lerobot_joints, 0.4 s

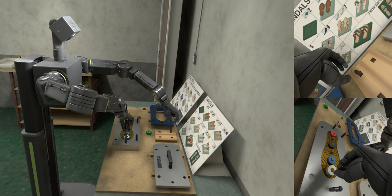R joints 104 52 -125 128 65 -32 26, 418 -104 117, 1 -2 -100, 50 87 -1, 3, tips 13 31 104, 20 45 105, 5 48 105, -8 36 47, -18 35 42. L joints 91 9 -115 55 77 -42 48, 696 38 102, -1 0 -100, -98 18 1, 17, tips 13 -24 104, 20 -54 105, 5 -54 105, -8 -33 56, -18 -33 49. Torso joints 742. Base. Camera 482 -1164 714, 4 93 -36, 100 -2 6
{"right_j1.pos": 104.4, "right_j2.pos": 52.0, "right_j3.pos": -124.7, "right_j4.pos": 127.6, "right_j5.pos": 65.1, "right_j6.pos": -32.2, "right_j7.pos": 25.8, "right_grip.pos": 4, "right_thumb_x.pos": 13.1, "right_thumb_y.pos": 31.1, "right_thumb_z.pos": 103.7, "right_index_x.pos": 19.7, "right_index_y.pos": 45.5, "right_index_z.pos": 105.2, "right_middle_x.pos": 5.0, "right_middle_y.pos": 48.4, "right_middle_z.pos": 105.3, "right_ring_x.pos": -8.1, "right_ring_y.pos": 36.0, "right_ring_z.pos": 46.9, "right_little_x.pos": -18.4, "right_little_y.pos": 34.8, "right_little_z.pos": 42.5, "left_j1.pos": 90.6, "left_j2.pos": 9.5, "left_j3.pos": -114.9, "left_j4.pos": 54.5, "left_j5.pos": 77.4, "left_j6.pos": -41.8, "left_j7.pos": 48.4, "left_grip.pos": 21, "left_thumb_x.pos": 12.8, "left_thumb_y.pos": -24.5, "left_thumb_z.pos": 104.1, "left_index_x.pos": 19.6, "left_index_y.pos": -54.0, "left_index_z.pos": 104.9, "left_middle_x.pos": 5.4, "left_middle_y.pos": -54.2, "left_middle_z.pos": 105.2, "left_ring_x.pos": -8.3, "left_ring_y.pos": -33.5, "left_ring_z.pos": 55.7, "left_little_x.pos": -18.1, "left_little_y.pos": -33.4, "left_little_z.pos": 49.5, "t1.pos": 741.6, "forward.pos": 0.0, "left.pos": 0.0, "turn_left.pos": 0.0}

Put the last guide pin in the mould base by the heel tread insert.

{"right_j1.pos": 99.6, "right_j2.pos": 57.3, "right_j3.pos": -123.6, "right_j4.pos": 132.3, "right_j5.pos": 67.0, "right_j6.pos": -32.3, "right_j7.pos": 13.4, "right_grip.pos": 0, "right_thumb_x.pos": 14.1, "right_thumb_y.pos": 43.2, "right_thumb_z.pos": 99.0, "right_index_x.pos": 18.3, "right_index_y.pos": 39.5, "right_index_z.pos": 103.0, "right_middle_x.pos": 5.1, "right_middle_y.pos": 41.1, "right_middle_z.pos": 102.1, "right_ring_x.pos": -8.2, "right_ring_y.pos": 35.9, "right_ring_z.pos": 46.7, "right_little_x.pos": -18.1, "right_little_y.pos": 34.9, "right_little_z.pos": 42.4, "left_j1.pos": 89.3, "left_j2.pos": 8.8, "left_j3.pos": -115.3, "left_j4.pos": 53.1, "left_j5.pos": 76.2, "left_j6.pos": -40.5, "left_j7.pos": 49.0, "left_grip.pos": 21, "left_thumb_x.pos": 13.0, "left_thumb_y.pos": -24.8, "left_thumb_z.pos": 104.2, "left_index_x.pos": 19.6, "left_index_y.pos": -54.1, "left_index_z.pos": 104.9, "left_middle_x.pos": 5.4, "left_middle_y.pos": -54.2, "left_middle_z.pos": 105.2, "left_ring_x.pos": -8.3, "left_ring_y.pos": -33.4, "left_ring_z.pos": 55.7, "left_little_x.pos": -18.0, "left_little_y.pos": -33.4, "left_little_z.pos": 49.5, "t1.pos": 740.9, "forward.pos": 0.0, "left.pos": 0.2, "turn_left.pos": 0.0}
